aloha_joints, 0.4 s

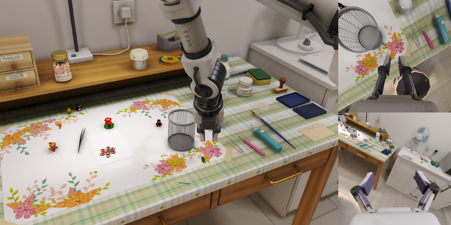R joints 110 41 82 72 -73 4, 617 -358 257, 50 85 -17, 83 -41 38, 96. L joints 121 56 108 34 14 105, 472 502 87, 36 -2 -93, 23 -97 11, 20. Torso joints 730. Camera -208 397 589, 80 26 -54, 32 -95 3
[2.116, 0.983, 1.886, 0.601, 0.243, 1.834, 0.21, 1.923, 0.714, 1.427, 1.261, -1.280, 0.068, 1.00, 0.730]

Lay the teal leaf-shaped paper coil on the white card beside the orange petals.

[1.934, 0.809, 1.825, 0.371, 0.322, 2.323, 0.21, 1.927, 0.717, 1.432, 1.258, -1.278, 0.066, 1.00, 0.730]
